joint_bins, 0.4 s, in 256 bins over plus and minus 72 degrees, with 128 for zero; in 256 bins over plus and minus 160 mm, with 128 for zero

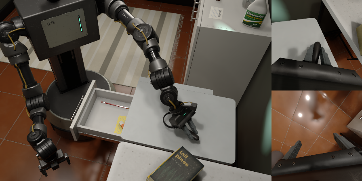R joints 29 0 16 75 -30 -105 15, 578 -315 468, 0 0 -100, 0 100 0, 110. L joints 94 6 -118 32 -46 -8 -42, 868 261 728, 70 20 -69, 27 -96 -1, 24. Torso joints 464. Camera 1218 -238 1708, -54 33 -77, 51 86 0

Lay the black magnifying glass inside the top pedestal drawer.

128 128 128 127 128 129 128 255 133 142 142 181 115 100 144 0 129
